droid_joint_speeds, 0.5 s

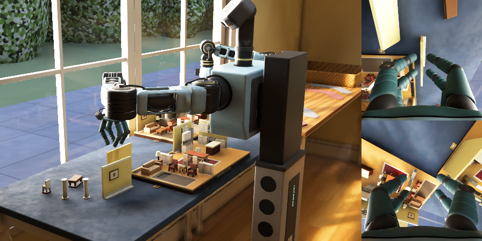R joints 84 81 -69 115 -85 103 94, 401 -360 200, 0 0 -100, -50 86 0, 57, tips 19 -36 131, 19 37 131, -19 36 131, -19 -36 131. L joints 92 64 -90 114 -88 91 51, 434 253 134, 0 0 -100, 100 2 0, 18, tips 19 17 131, 19 -17 131, -19 -17 131, -19 17 131. Torso joints 650. Base. Camera -652 1514 671, 52 -81 -27, -84 -54 1

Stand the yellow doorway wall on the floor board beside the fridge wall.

[0.00, 0.00, 0.00, 0.00, 0.00, 0.00, 0.00, 0.49, 0.000, 0.000, 0.000, 0.000, 0.000, 0.000, 0.000, 0.000, 0.000, 0.000, 0.000, 0.000, -0.03, -0.01, -0.13, -0.01, -0.08, -0.14, -0.01, 0.84, 0.000, 0.000, 0.000, 0.000, 0.000, 0.000, 0.000, 0.000, 0.000, 0.000, 0.000, 0.000, 0.000, 0.000, 0.000, 0.000]
